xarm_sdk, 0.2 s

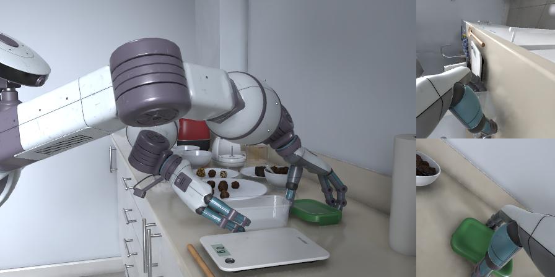R 900 -209 19, 1 -6 -100, 100 0 0, 116, tips 21 -10 153, 30 126 155, 6 127 154. L 673 -244 24, 82 5 -57, -3 100 5, 80, tips 22 -9 154, 29 -108 155, 6 -110 154. Camera 342 -1199 354, 27 95 -14, 96 -28 0
right.set_servo_cartesian([900.2, -208.9, 18.5, 179.7, 3.7, 90.1])
right.set_gripper_position(830)
right.move_thumb(21.3, -10.4, 152.8)
right.move_index(29.9, 125.9, 154.8)
right.move_middle(5.9, 126.6, 154.1)
left.set_servo_cartesian([672.5, -243.8, 23.7, 175.3, 55.3, 177.6])
left.set_gripper_position(570)
left.move_thumb(21.6, -9.0, 154.2)
left.move_index(28.6, -108.3, 154.8)
left.move_middle(6.0, -110.1, 154.4)

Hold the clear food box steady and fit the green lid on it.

right.set_servo_cartesian([901.0, -209.0, 14.9, 180.4, 3.6, 90.1])
right.set_gripper_position(828)
right.move_thumb(21.4, -9.7, 153.0)
right.move_index(29.9, 125.5, 154.8)
right.move_middle(5.7, 125.7, 154.5)
left.set_servo_cartesian([673.6, -243.3, 22.1, 174.8, 55.1, 177.2])
left.set_gripper_position(617)
left.move_thumb(21.6, -3.2, 152.8)
left.move_index(30.1, -112.8, 154.7)
left.move_middle(6.0, -112.5, 154.4)
